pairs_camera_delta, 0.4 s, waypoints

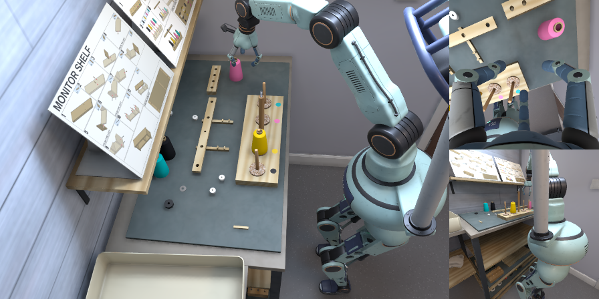R 73 -354 1507, -4 51 86, 84 -45 30, 69, tips 0 -43 146, 37 21 146, -38 21 147. Base. Camera 2053, -8 -61 -79

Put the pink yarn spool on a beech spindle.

position x=-22 y=-49 z=+123 rotation rx=-0.8 ry=+4.4 rz=+10.0 grip=+1 thumb thumb_x=+0 thumb_y=-1 thumb_z=+0 index index_x=+1 index_y=+1 index_z=+0 middle middle_x=-1 middle_y=+1 middle_z=+0 | base forward=+0 left=+0 turn_left=+0.0
